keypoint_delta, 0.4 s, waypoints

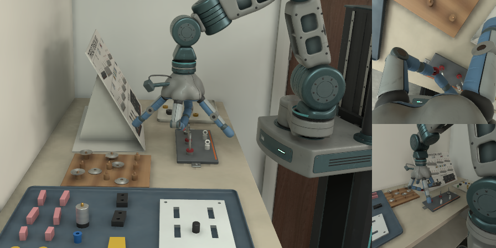R 6 419 1177, 1 100 -1, 24 1 97, 10, tips 0 -14 128, 123 0 139, 0 15 128, -124 0 139. Base. Camera 504, 1 32 95, 100 -4 0

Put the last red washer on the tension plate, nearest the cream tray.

R524492552500500513501499492t500503498i500500500m500495495r500500500 B500500500
